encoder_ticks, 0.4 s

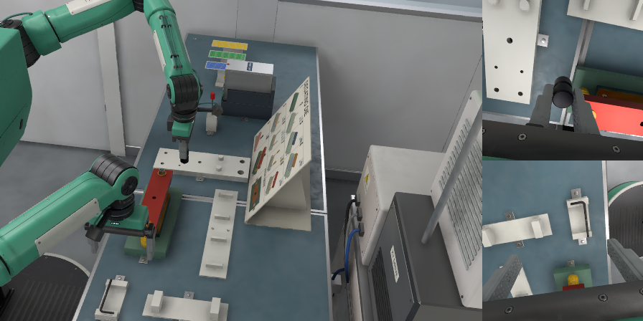R joints 97 58 -91 117 -85 93 -31, 508 -278 211, 0 -1 -100, -100 0 0, 110. L joints 110 34 -119 106 101 -69 65, 564 158 148, 0 1 -100, 1 -100 -1, 24. Torso joints 638. Base. Camera 766 -979 1070, -2 77 -63, 99 9 7
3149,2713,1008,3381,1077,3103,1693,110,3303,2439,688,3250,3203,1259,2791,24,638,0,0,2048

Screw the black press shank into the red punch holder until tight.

3149,2714,1009,3381,1077,3103,1693,110,3323,2326,738,3250,3249,1244,2896,1,638,0,0,2048
